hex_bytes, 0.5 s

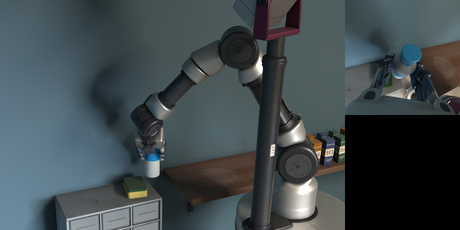R -56 684 1478, 4 71 70, 100 0 -5, 49. Camera 825, 1 35 94, 100 -2 0

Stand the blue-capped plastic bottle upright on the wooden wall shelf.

98ED769A06087FCA189ED
